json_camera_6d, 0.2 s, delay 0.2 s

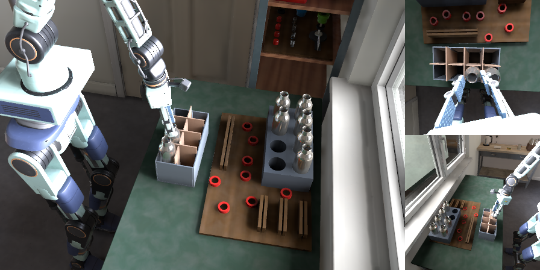R -99 -33 1255, 16 64 75, 9 75 -66, 46. Base. Camera 1101, 1 -66 -75
{"arm": {"position": [-0.099, -0.033, 1.255], "rotation": [0.984, -0.170, -0.059, 0.090, 0.748, -0.658], "gripper": 0.046}, "base": [0.000, 0.000, 0.000]}

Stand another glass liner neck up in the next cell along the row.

{"arm": {"position": [-0.060, -0.066, 1.228], "rotation": [0.984, -0.170, -0.059, 0.090, 0.748, -0.658], "gripper": 0.046}, "base": [0.000, 0.000, 0.000]}
